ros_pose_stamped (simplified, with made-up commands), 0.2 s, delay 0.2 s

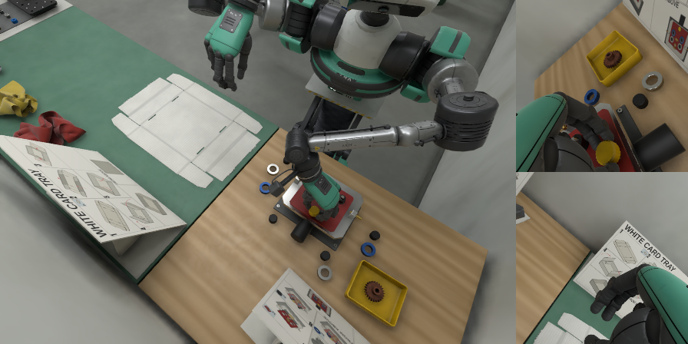R 468 -180 359, 0 0 -100, 100 -1 0, 23, tips 15 28 124, 24 66 126, 6 66 125, -10 40 66, -21 39 60. L 535 110 102, -1 0 -100, -9 -100 0, 20, tips 15 -29 124, 24 -64 125, 6 -63 125, -10 -40 64, -21 -39 57. Base. Camera 842 97 766, -43 -24 -87, -53 85 3
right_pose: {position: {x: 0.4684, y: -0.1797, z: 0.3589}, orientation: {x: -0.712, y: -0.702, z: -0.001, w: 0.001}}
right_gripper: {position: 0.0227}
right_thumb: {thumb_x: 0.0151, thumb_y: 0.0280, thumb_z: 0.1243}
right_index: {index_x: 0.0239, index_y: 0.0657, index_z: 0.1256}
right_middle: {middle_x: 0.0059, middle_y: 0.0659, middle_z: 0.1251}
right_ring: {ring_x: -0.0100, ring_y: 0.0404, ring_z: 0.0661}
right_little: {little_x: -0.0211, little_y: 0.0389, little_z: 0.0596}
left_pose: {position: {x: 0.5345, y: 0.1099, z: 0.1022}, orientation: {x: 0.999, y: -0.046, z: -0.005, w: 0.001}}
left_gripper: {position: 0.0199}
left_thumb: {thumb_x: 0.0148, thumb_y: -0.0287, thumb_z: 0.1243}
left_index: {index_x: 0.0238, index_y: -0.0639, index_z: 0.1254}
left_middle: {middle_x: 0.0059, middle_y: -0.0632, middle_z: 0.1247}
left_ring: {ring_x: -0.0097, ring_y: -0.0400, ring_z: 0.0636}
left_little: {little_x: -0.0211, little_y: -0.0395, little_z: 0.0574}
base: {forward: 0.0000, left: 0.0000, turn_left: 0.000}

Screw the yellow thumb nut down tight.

right_pose: {position: {x: 0.4684, y: -0.1789, z: 0.3591}, orientation: {x: -0.712, y: -0.702, z: -0.001, w: 0.001}}
right_thumb: {thumb_x: 0.0153, thumb_y: 0.0276, thumb_z: 0.1243}
right_index: {index_x: 0.0239, index_y: 0.0664, index_z: 0.1256}
right_middle: {middle_x: 0.0059, middle_y: 0.0659, middle_z: 0.1250}
right_little: {little_x: -0.0213, little_y: 0.0382, little_z: 0.0592}
left_pose: {position: {x: 0.5354, y: 0.1112, z: 0.1027}, orientation: {x: 0.984, y: -0.181, z: -0.005, w: 0.000}}
left_gripper: {position: 0.0042}
left_thumb: {thumb_x: 0.0188, thumb_y: -0.0597, thumb_z: 0.1113}
left_index: {index_x: 0.0217, index_y: -0.0479, index_z: 0.1194}
left_middle: {middle_x: 0.0059, middle_y: -0.0492, middle_z: 0.1187}
left_ring: {ring_x: -0.0096, ring_y: -0.0401, ring_z: 0.0590}
left_little: {little_x: -0.0210, little_y: -0.0396, little_z: 0.0546}
base: {forward: -0.0001, left: 0.0002, turn_left: 0.000}
